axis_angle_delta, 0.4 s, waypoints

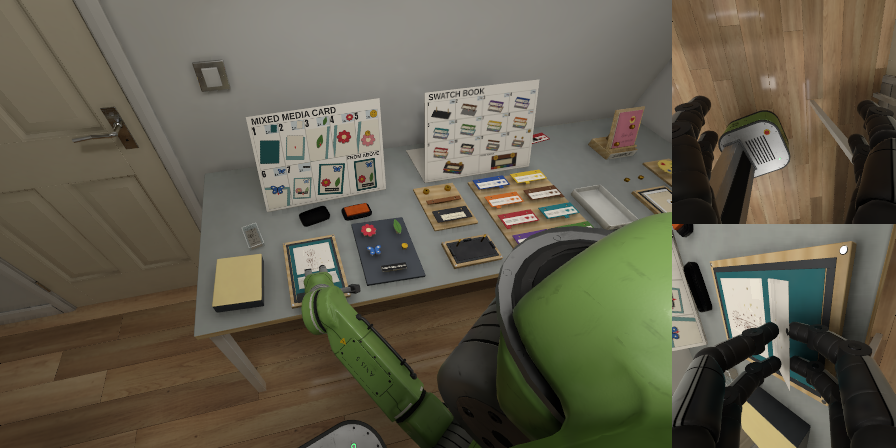R 474 -169 843, 62 -17 -77, -74 20 -64, 6, tips 18 -12 146, 18 10 146, -18 11 146, -18 -11 147. L 363 511 986, 8 3 -100, 93 -37 6, 126, tips 18 74 147, 18 -74 147, -18 -74 147, -18 74 147. Base. Head -27 51. Camera 98 -33 1583, 56 -29 -78, -45 -89 0

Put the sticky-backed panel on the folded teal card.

right position: 0.8 -0.2 -0.4; rotation: 0.28 0.96 0.00 13.9; gripper: 6.5; thumb: 0.0 -2.3 0.0; index: 0.0 3.8 -0.2; middle: 0.0 2.8 0.0; ring: 0.0 -2.4 0.0
left position: 0.1 0.0 0.0; rotation: 0.21 0.98 -0.03 0.1
base: 0.0 0.0 0.0
